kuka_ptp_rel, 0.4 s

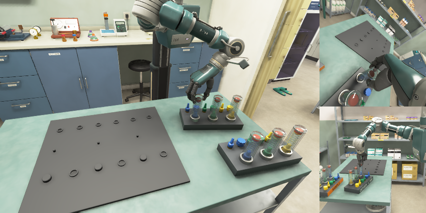R joints 108 26 -119 97 94 -103 164, 510 -143 145, 0 0 -100, -14 -99 0, 32, tips 15 24 124, 25 71 126, 6 70 126, -10 43 56, -22 42 51. Torso joints 731. Base. Camera 952 -562 501, -72 39 -57, 45 89 4

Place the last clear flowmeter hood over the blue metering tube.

PTP_REL {A1 4.30, A2 6.72, A3 -3.21, A4 15.08, A5 -18.72, A6 11.49, A7 -25.13}
GRIP(43.3)
SET_thumb({thumb_x 0.1, thumb_y -5.5, thumb_z 0.0})
SET_index({index_x -0.3, index_y 6.3, index_z -0.3})
SET_middle({middle_x -0.2, middle_y 7.9, middle_z -0.3})
SET_ring({ring_x 0.1, ring_y -2.9, ring_z 4.9})
SET_little({little_x 0.1, little_y -1.6, little_z 3.7})
